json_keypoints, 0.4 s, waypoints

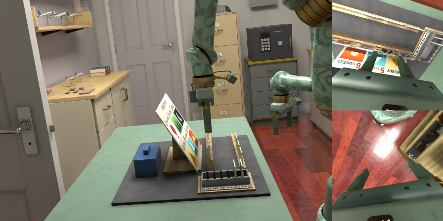R 384 -149 769, 0 0 -100, 0 100 0, 110. L 287 473 961, 0 0 -100, -65 76 1, 57. Base. Camera -423 1314 1271, 71 -67 -22, -70 -70 -11
{"right": {"points": [383.8, -148.5, 889.0, 383.8, -213.6, 769.0, 383.8, -83.6, 768.9]}, "left": {"points": [286.9, 472.4, 1080.8, 261.8, 502.2, 961.0, 311.2, 443.7, 960.6]}, "base": [0.0, 0.0, 0.000]}

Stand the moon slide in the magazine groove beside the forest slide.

{"right": {"points": [383.5, -148.4, 889.2, 383.5, -213.4, 769.2, 383.4, -83.4, 769.2]}, "left": {"points": [287.6, 473.0, 1042.0, 263.4, 502.7, 922.0, 312.3, 443.8, 922.0]}}
